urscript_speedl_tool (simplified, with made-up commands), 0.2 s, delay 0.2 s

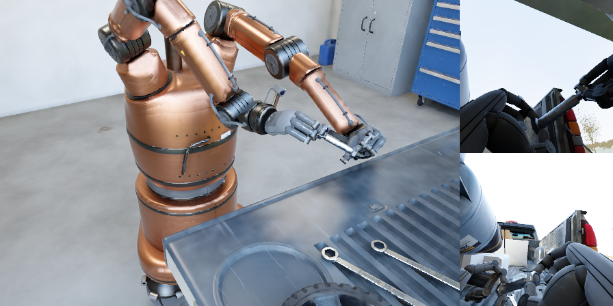R 176 347 623, 87 38 -32, -1 -62 -78, 6, tips 15 25 90, 16 50 91, 5 37 57, -8 34 51. L 228 373 600, -59 10 -80, -37 85 38, 7, tips 15 -25 91, 15 -52 91, 5 -38 52, -8 -36 47. Camera 1326, 0 52 85, 100 1 0

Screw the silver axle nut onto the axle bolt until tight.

right: speedl(in_tool([-0.005, -0.008, 0.000, 0.02, 0.02, 1.97]), a=5)
right: rq_move(255)
right: set_thumb([0.000, 0.000, 0.000])
right: set_index([0.000, 0.000, 0.000])
right: set_middle([0.000, 0.000, -0.007])
right: set_ring([0.000, 0.000, -0.009])
left: speedl(in_tool([0.000, 0.000, 0.000, 0.00, 0.00, 0.00]), a=5)
left: rq_move(255)
left: set_thumb([0.000, 0.000, 0.000])
left: set_index([0.000, 0.000, 0.000])
left: set_middle([0.000, 0.000, 0.000])
left: set_ring([0.000, 0.000, 0.000])
